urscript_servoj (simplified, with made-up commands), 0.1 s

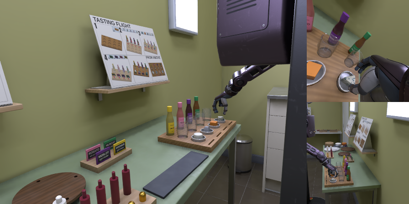R joints 65 68 -102 87 49 -22 45, 498 -365 928, 1 0 -100, 100 7 1, 38, tips 13 14 104, 20 65 105, 5 65 105, -8 33 55, -18 33 50. Torso joints 815. Base. Camera -220 428 1178, 86 -47 -18, -48 -87 -4
servoj([1.1428, 1.1889, -1.7879, 1.5200, 0.8609, -0.3794, 0.7856])
rq_move(134)
set_thumb([0.013, 0.014, 0.104])
set_index([0.020, 0.065, 0.105])
set_middle([0.005, 0.065, 0.105])
set_ring([-0.008, 0.033, 0.055])
set_little([-0.018, 0.033, 0.050])
set_torso([0.815])
set_base([0.000, 0.000, 0.0000])

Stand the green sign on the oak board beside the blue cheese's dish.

servoj([1.1725, 1.2517, -1.7503, 1.7158, 0.8356, -0.4877, 0.8364])
rq_move(135)
set_middle([0.006, 0.065, 0.105])
set_little([-0.018, 0.033, 0.049])
